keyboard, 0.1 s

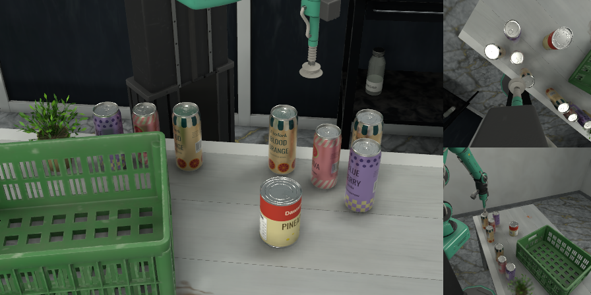R 157 650 1087, 0 100 0, -80 0 -60, 40. Camera 887, -2 61 80, 100 3 0

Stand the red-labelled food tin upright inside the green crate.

-
